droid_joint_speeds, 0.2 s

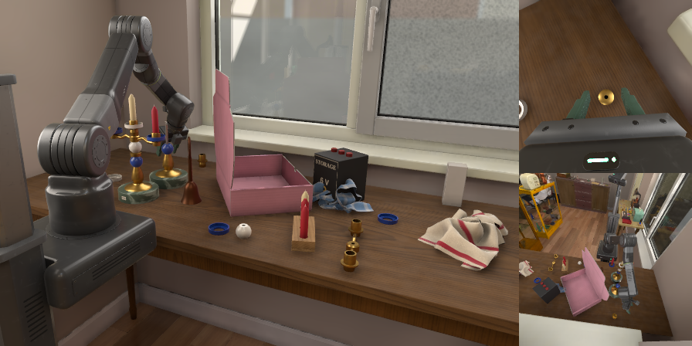R joints -17 62 57 35 45 109, 725 246 922, 20 48 -85, 92 -39 0, 58. Torso joints 535. Base. Camera -624 -757 1373, 87 39 -31, 41 -91 2

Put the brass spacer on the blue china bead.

[0.01, 0.10, 0.00, 0.10, -0.11, -0.13, 0.47, 0.000, 0.000, 0.000, 0.00]
